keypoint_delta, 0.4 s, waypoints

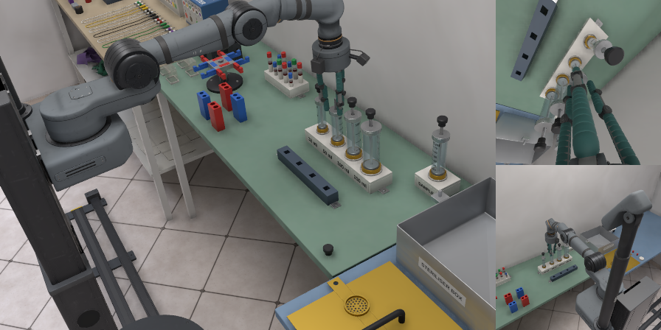R 134 896 1408, 3 100 2, -29 -1 96, 37. Base. Camera 1069, -8 60 79, 99 13 0

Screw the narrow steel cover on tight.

R501519499500499510505499493 B500500500
